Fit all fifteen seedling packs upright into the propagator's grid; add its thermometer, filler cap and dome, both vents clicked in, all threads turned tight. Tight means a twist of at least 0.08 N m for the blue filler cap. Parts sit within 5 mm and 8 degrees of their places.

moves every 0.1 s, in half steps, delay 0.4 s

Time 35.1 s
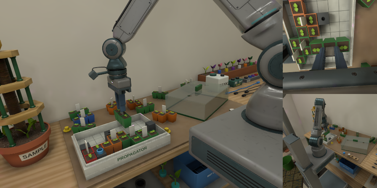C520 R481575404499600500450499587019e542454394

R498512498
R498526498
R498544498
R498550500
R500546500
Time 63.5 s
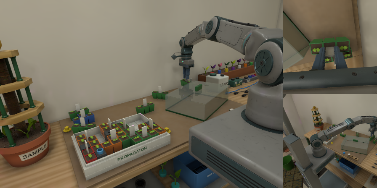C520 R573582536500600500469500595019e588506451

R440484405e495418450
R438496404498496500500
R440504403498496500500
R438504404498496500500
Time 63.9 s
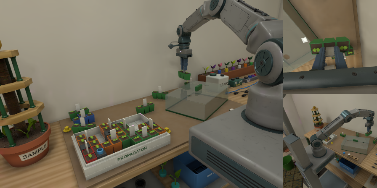C520 R566566525500600501468499595019e588483443

R438504404498496500500
R438504404500496500500
R438506404500496500500
R438504404500494500500
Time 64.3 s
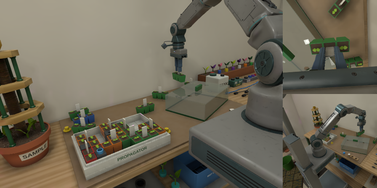C520 R553564505500600501465500594019e586467432

R438504406498494500500
R438504406498494500500
R438506404
R436506404500496502500
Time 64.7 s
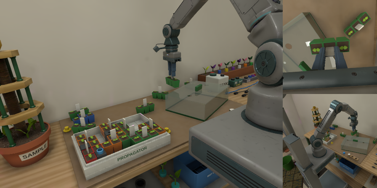C520 R540565485500600501462499593019e581458423

R438504404500494502500
R438504404500494500500
R438504404498496500500
R436506404498496500500
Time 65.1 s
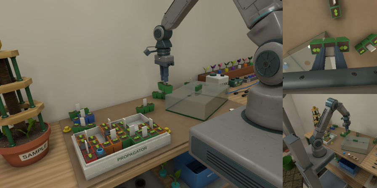C520 R528566466500600500459500591019e575453416

R436504406500496500500
R438504404500496500500
R438506404500496500500
R438510406498496500500
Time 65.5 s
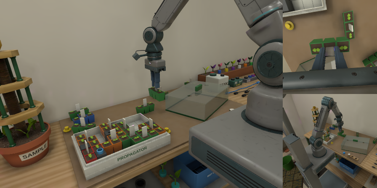C520 R515567446500600500456500590019e568449408

R439516408
R441522411500498500500
R456528431
R472532455500498502500
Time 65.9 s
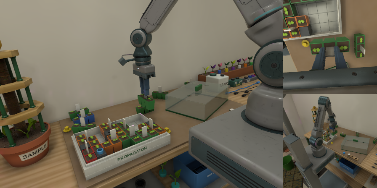C520 R504568429500600500453500588019e560448401

R487522480
R495508493
hold
hold
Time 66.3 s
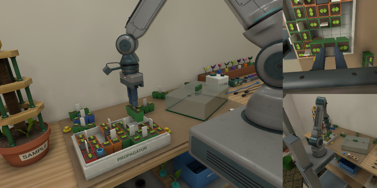C520 R491573409501600501451500587019e550450396

R498512500500498500500
R498526498
R497544496
R500552498
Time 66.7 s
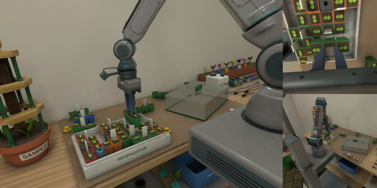C520 R489576406500600500451500587019e548452396

R502548500
R500534502
R500516502
hold
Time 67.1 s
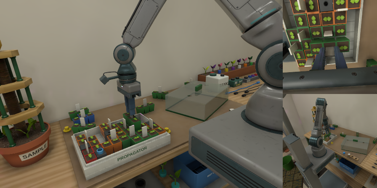C520 R488580406500600500450500587019e545454397

hold
R500500500500500500512
hold
hold
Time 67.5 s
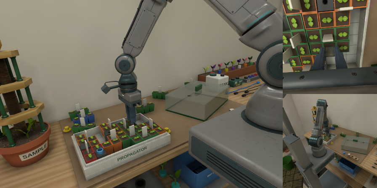C520 R488588406500600500450500587020e540458399

hold
R500484500
R500454500
R478440505500492500500
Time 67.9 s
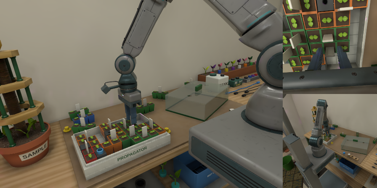C520 R488588406500600500450500587031e540458399

R441450514500478500500
R414472520500466498500
R412488520500462498500
R422494517500460500500
R428498516500460500500
